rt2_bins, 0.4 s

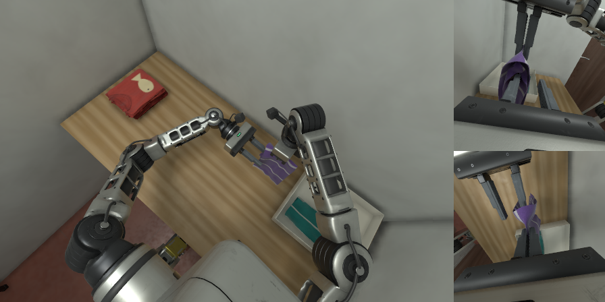R 517 28 1070, 0 -7 -100, 100 0 0, 3. L 492 67 1026, 0 -100 -7, -100 0 0, 37. Base. Camera 224 61 1653, 31 16 -94, 63 -77 8

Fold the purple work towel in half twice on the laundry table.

0 128 128 128 128 128 128 245 128 127 129 128 128 128 170 128 128 128
